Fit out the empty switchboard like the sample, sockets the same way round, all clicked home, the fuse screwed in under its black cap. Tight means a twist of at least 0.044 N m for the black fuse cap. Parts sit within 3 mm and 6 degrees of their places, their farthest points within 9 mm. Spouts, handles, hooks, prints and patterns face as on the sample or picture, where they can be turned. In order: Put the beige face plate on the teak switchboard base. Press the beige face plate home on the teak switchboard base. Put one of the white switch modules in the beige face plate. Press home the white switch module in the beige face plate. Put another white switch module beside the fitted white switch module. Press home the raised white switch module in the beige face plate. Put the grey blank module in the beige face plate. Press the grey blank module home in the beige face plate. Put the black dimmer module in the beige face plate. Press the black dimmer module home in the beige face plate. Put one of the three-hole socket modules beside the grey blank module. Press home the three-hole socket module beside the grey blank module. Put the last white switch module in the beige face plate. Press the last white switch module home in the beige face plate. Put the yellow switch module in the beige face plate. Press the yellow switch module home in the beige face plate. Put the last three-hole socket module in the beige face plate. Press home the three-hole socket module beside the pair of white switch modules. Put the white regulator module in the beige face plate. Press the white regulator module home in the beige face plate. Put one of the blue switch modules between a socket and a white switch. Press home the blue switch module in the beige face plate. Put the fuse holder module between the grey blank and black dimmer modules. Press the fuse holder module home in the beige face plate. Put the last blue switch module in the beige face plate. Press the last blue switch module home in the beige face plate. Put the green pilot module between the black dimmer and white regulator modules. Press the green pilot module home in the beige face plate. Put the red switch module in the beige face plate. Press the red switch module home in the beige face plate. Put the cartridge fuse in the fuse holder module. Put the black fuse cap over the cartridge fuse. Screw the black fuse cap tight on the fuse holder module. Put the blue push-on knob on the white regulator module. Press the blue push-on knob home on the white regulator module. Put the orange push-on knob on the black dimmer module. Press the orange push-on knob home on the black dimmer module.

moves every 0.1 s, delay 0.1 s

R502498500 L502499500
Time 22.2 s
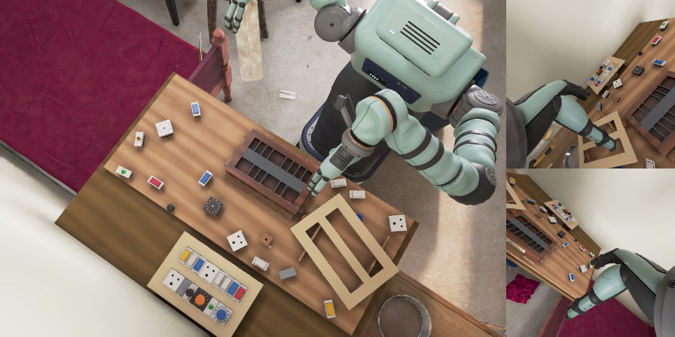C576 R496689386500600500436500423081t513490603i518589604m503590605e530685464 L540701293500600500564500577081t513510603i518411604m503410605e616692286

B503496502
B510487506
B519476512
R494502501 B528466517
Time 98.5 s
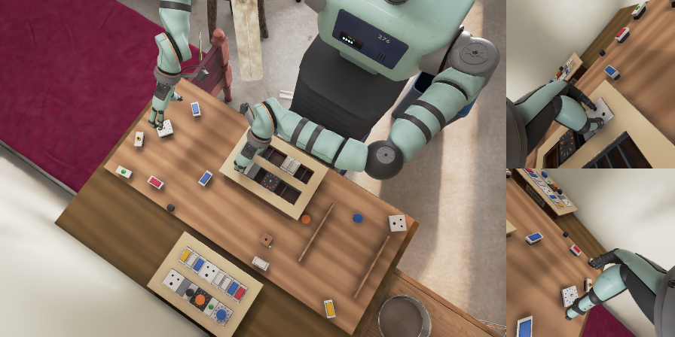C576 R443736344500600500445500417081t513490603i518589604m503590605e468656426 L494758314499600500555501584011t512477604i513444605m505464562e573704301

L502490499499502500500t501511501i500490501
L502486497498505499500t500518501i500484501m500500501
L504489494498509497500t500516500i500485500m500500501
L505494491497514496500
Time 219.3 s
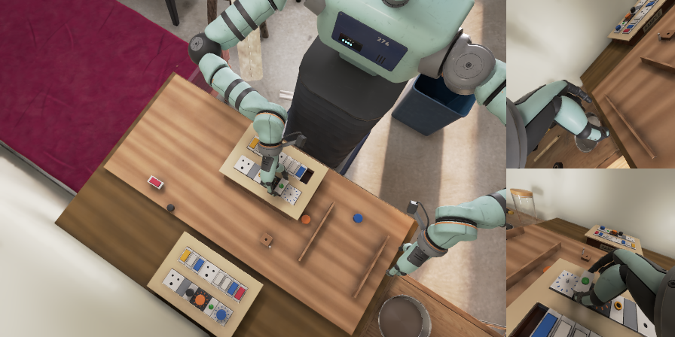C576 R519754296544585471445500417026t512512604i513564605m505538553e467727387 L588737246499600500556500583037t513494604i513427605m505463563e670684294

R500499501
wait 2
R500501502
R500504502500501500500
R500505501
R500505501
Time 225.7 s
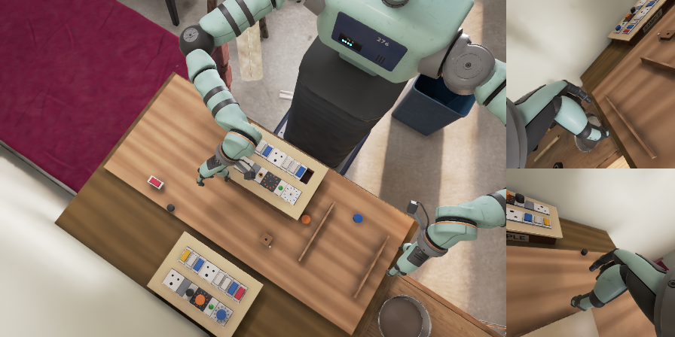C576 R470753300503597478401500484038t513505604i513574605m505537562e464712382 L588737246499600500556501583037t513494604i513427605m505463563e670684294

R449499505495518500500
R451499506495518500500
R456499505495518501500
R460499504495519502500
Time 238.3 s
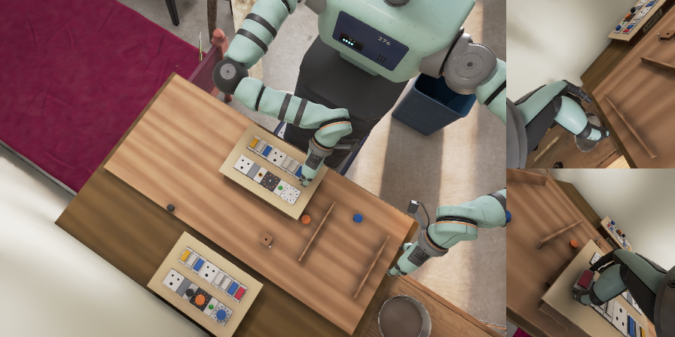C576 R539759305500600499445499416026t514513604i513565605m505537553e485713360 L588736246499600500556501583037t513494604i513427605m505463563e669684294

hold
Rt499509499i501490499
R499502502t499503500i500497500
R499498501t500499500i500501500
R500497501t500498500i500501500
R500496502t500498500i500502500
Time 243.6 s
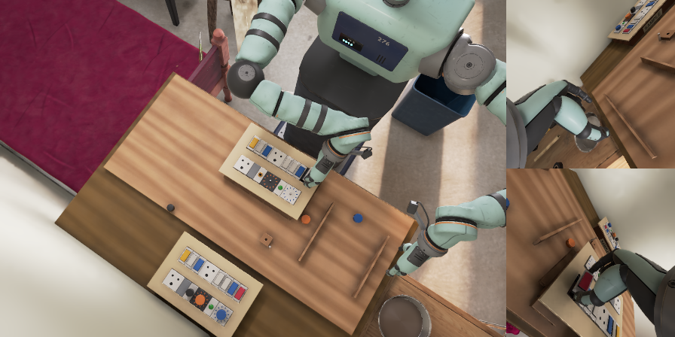C576 R541754304480597511445499416026t513513604i512565605m505537555e495701352 L588737246499600500556500583037t513494604i513427605m505463563e670684294

R495497503492500488500m500501499
R494498504491500485500
R495498505491500484500
R495499505490500485500
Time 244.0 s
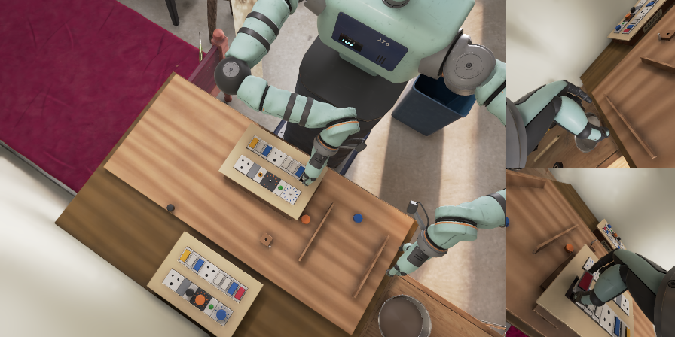C576 R539752304498600500445499416026t513513604i512565605m505538553e486707358 L588737246499600500556500583037t513494604i513427605m505463563e670684294

R496500504491500487500
R497501503494500490500
R499502502497500495500
R500502502498500498500
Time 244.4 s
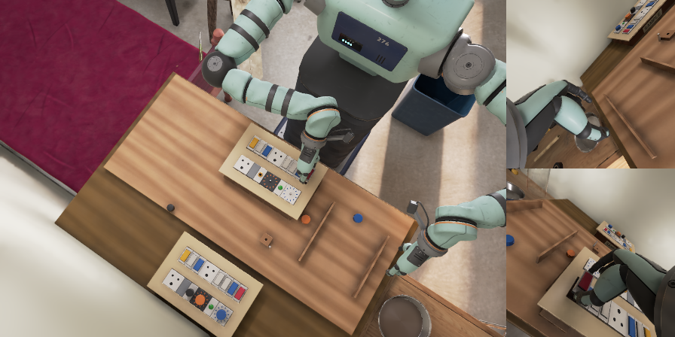C576 R538753305518598488445500416026t513513604i512565605m505538553e478715366 L588737246499600500556501583037t513494604i513427605m505463563e670684294

R500500501499500499500
hold
hold
hold
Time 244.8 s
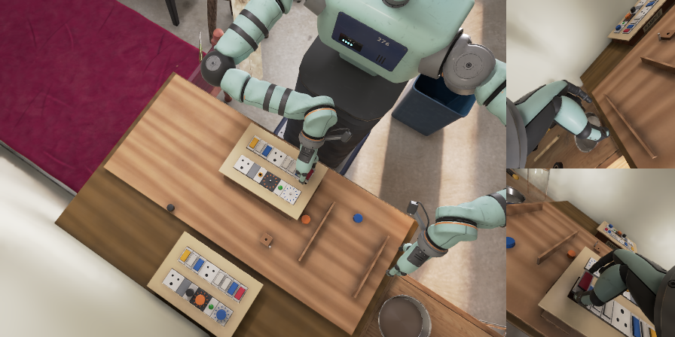C576 R538753305520597487445500416026t513513604i512565605m505538553e477717367 L588737246499600500556500583037t513494604i513427605m505463563e670684294

R499502502
R499505502500499500500
R499505502
R500505502
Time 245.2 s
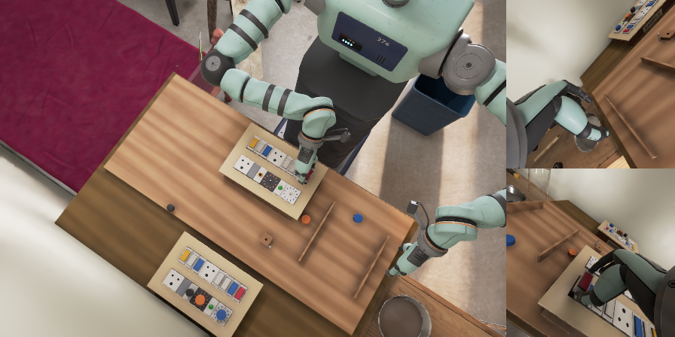C576 R538755305520597487446500416026t513513604i512565605m505538553e477718368 L588737246499600500556500583037t513494604i513427605m505463563e670684294

R500505501
R500503501t500513499
R500501502
hold
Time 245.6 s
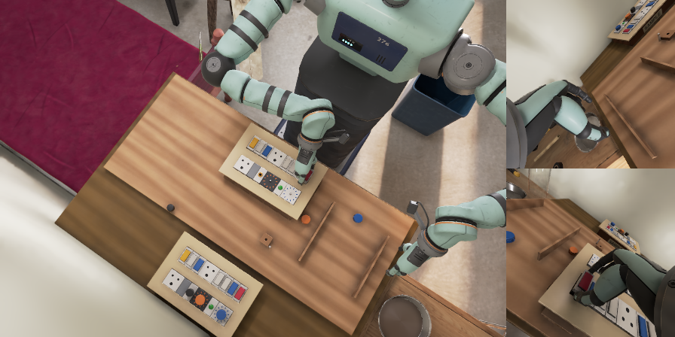C576 R538757305520597487446500416026t513513604i512565605m505538553e477719368 L588737246499600500556500583037t513494604i513427605m505463563e670684294

hold
R500501501
R500503501
hold
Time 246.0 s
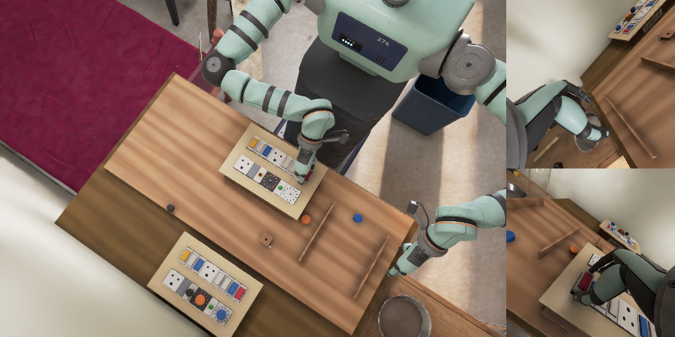C576 R538758305520597487446500416026t513513605i512565605m505538553e477720369 L588737246499600500556501583037t513494604i513427605m505463563e670684294

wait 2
Rt500507499i501493499
Rt500501500i500500501
Rt500499500i500501500
Rt500498500i500501500
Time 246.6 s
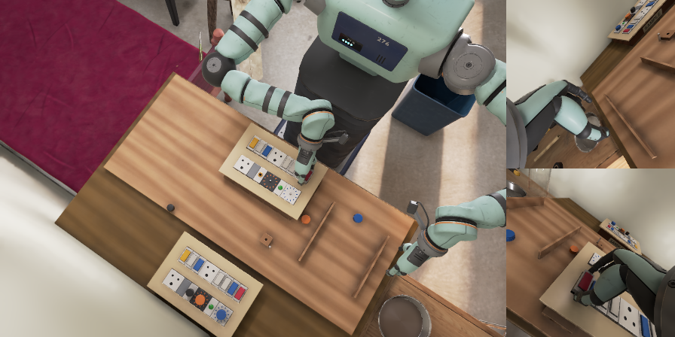C576 R538759305520597487446500416027t513512605i512566606m505538553e478720369 L588737246499600500556500583037t513494604i513427605m505463563e670684294

Rt500498500i500502500
Rt500497500i500503500
Rt500494500i500506500m500499503
Rt500495500m500500505
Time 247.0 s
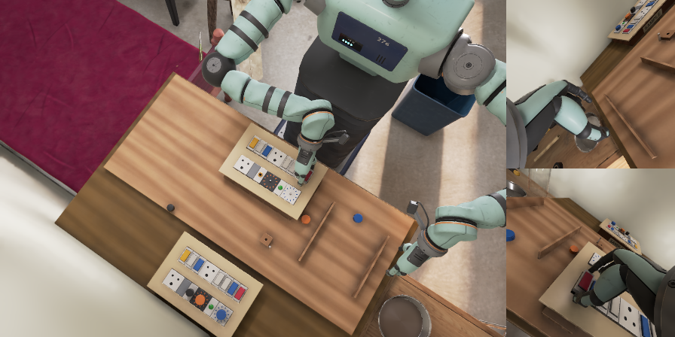C576 R538759305520597487446500416031t513510605i512568606m505538553e478720369 L588737246499600500556500583037t513494604i513427605m505463563e670684294

Rt500497500m500500505
Rm500500505
Rm500499504
Rm500499503
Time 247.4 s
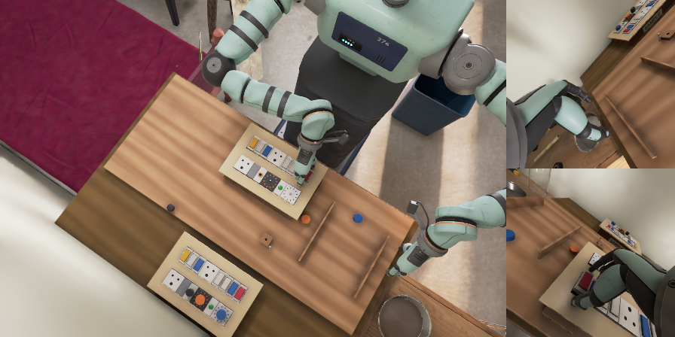C576 R538759305520597487446500416037t513505605i512573606m505537559e478720369 L588737246499600500556500583037t513494604i513427605m505463563e670684294

Rt500501500m500500502
hold
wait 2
R500494501502499503500
R502486500505499508500
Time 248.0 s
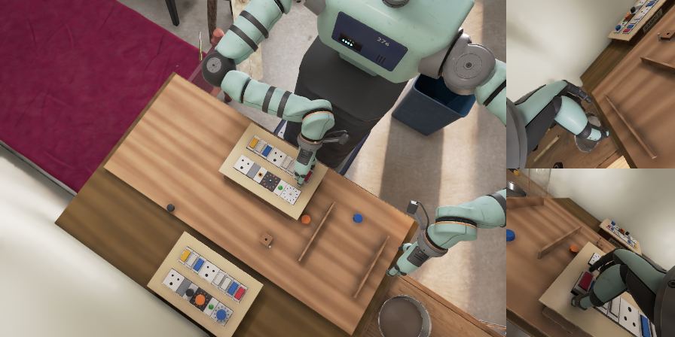C576 R538759305520597487446500416037t513505605i512573606m505537562e478720369 L588737246499600500556500583037t513494604i513427605m505463563e670684294

R503484500507500512500t500504500i500496500
R503490500508500513500t500510500i500491500
R501495501507500510500t500510500i500490500
R500498502503501505500t500510500i500489500
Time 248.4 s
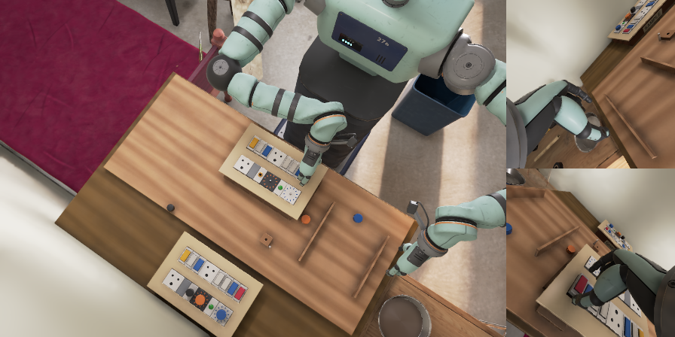C576 R539754305504600497447500415031t513509605i512569606m505537562e483712361 L588737246499600500556500583037t513494604i513427605m505463563e670684294

Rt500509500i501487500
Rt500510500i501488500
R500498501t500510500i501493500
Rt500503499i500495499
